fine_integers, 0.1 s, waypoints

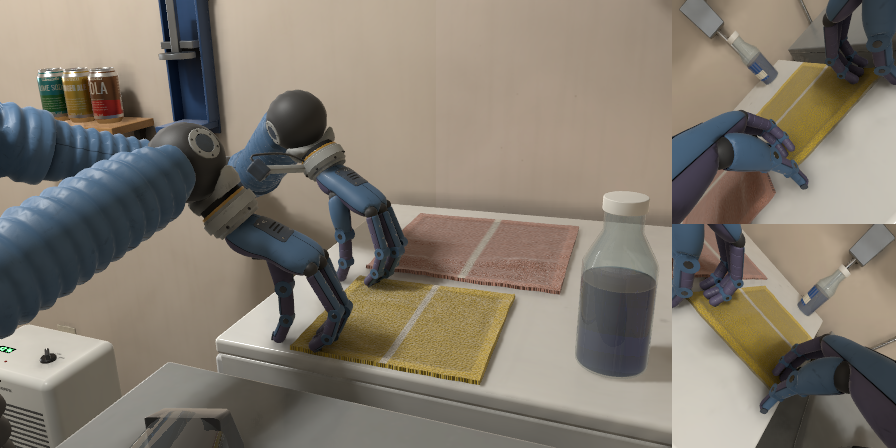R 715 165 16, 2 6 -100, 98 17 3, 36, tips 15 16 144, 23 66 143, 6 66 142, -10 68 137. L 711 345 18, 3 -6 -100, -99 14 -4, 36, tips 15 -16 145, 23 -67 142, 6 -67 142, -10 -68 137. Camera 1053 -429 371, -41 86 -31, 91 42 -5
71454,16523,1577,-20099,-23884,-929,3587,1474,1551,14433,2336,6638,14252,648,6638,14171,-1039,6793,13742,71107,34544,1774,20464,-23626,941,3614,1488,-1589,14468,2308,-6706,14193,584,-6701,14187,-1031,-6799,13740

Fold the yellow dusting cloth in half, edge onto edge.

71428,16503,1375,-20179,-23792,-934,3675,1549,1556,14433,2287,6674,14205,665,6841,14374,-1042,6787,13746,71088,34569,1545,20421,-23572,899,3540,1492,-1582,14470,2349,-6697,14211,582,-6619,14209,-1034,-6793,13744
